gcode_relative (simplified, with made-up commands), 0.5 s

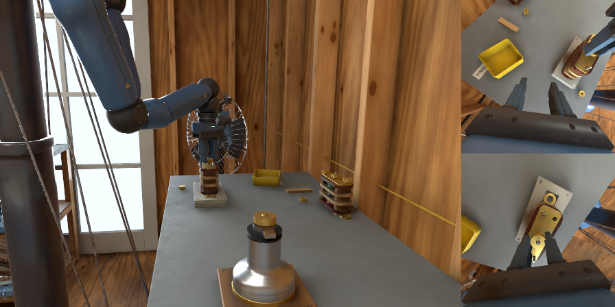R 387 119 990, 0 0 -100, -83 -56 0, 29. L 462 290 1014, 23 -52 -82, -91 -41 0, 45. Base. Camera 312 -972 1227, 13 97 -20, 99 -14 0

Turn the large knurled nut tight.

T1 G91 G1 X0.1 Y-0.1 Z0.0 A0.0 B0.5 C-56.1 S24.1
